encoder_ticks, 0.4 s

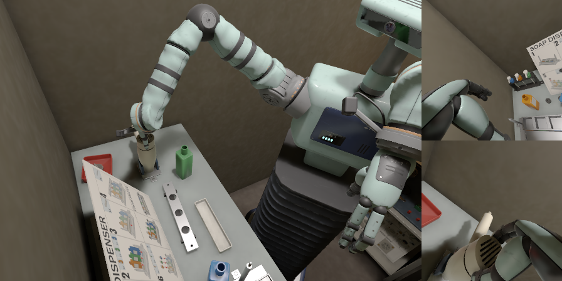R joints -31 134 -8 102 132 -86 173, 268 -590 162, 0 0 -100, -76 -64 0, 52, tips 12 7 104, 18 72 105, 3 71 105. L joints 135 38 -90 88 127 -95 106, 466 -37 439, 0 0 -100, -100 0 0, 81, tips 13 10 103, 18 -89 104, 3 -89 105. Torso joints 305. Base. Camera 749 -174 767, -68 -25 -69, -43 90 9
1698,3577,1959,3203,3551,1074,4017,52,12,7,104,18,72,105,3,71,105,3589,2486,1020,3047,3489,972,3253,81,13,10,103,18,-89,104,3,-89,105,305,0,0,2048

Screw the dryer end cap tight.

1703,3576,1956,3210,3533,1078,4009,39,12,6,104,18,73,105,3,72,105,3588,2485,1020,3045,3489,972,3252,81,13,10,103,18,-89,104,3,-89,105,305,0,0,2048
